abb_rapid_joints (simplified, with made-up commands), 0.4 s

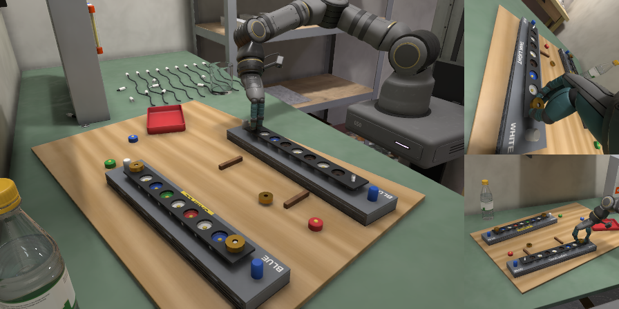R joints 69 67 82 92 -38 58 -56, 514 -43 69, 1 -2 -100, 43 90 -1, 20, tips 13 22 104, 17 54 105, 3 55 105. Torso joints 461. Base. Camera 912 653 411, -38 -80 -47, -90 44 -3
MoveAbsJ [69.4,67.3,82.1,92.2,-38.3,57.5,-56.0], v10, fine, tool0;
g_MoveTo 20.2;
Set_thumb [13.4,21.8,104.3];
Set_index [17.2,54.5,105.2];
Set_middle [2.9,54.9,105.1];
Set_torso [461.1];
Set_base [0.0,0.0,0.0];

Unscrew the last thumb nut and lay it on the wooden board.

MoveAbsJ [44.9,77.8,83.0,56.4,-40.5,101.7,-105.1], v400, fine, tool0;
g_MoveTo 5.0;
Set_thumb [15.0,43.3,97.4];
Set_index [17.4,41.4,101.0];
Set_middle [3.3,47.2,102.2];
Set_base [-0.1,0.1,0.0];
